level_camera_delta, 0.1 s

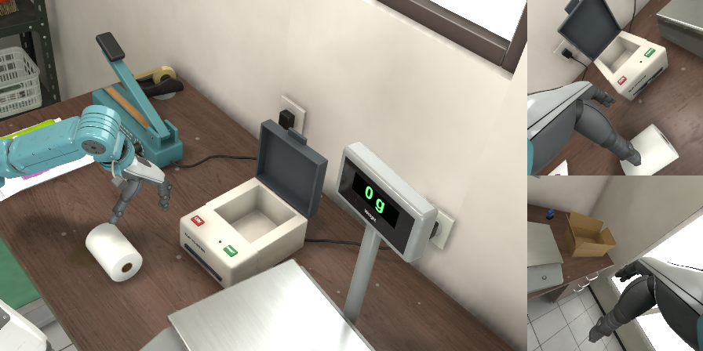R -193 589 329, 0 100 0, 89 0 -46, 96, tips 15 -12 123, 21 106 124, 4 106 125. L -172 885 876, -16 98 -14, -75 -22 -62, 96, tips 15 11 123, 21 -103 125, 4 -105 125. Camera 1016, 5 66 75, 100 -8 0

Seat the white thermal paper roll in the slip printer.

R500500500 L468516489497500504499t500500500i500499499
